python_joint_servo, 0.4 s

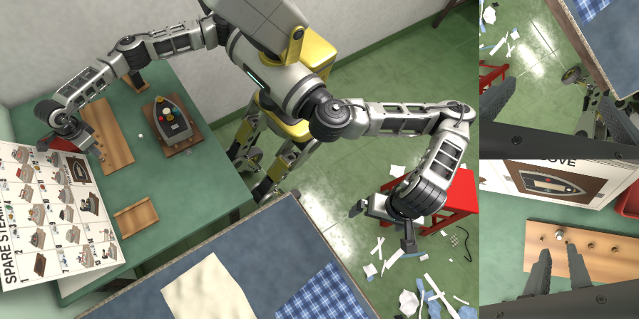R joints 87 22 -79 45 -98 96 7, 602 -227 81, -2 0 -100, 27 -96 -1, 22. L joints 90 144 -71 133 -77 104 -155, 90 479 146, 0 0 -100, 57 -82 0, 110. Torso joints 373. Base. Camera 463 395 863, -25 -35 -90, -79 61 -1
right.servo_j([1.522, 0.393, -1.381, 0.791, -1.715, 1.674, 0.116])
right.gripper.move(0.022)
left.servo_j([1.573, 2.521, -1.247, 2.317, -1.346, 1.811, -2.708])
left.gripper.move(0.110)
torso.move(0.373)
base.move(0.000, 0.000, 0.000)

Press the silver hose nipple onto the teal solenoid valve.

right.servo_j([1.524, 0.377, -1.383, 0.760, -1.721, 1.661, 0.097])
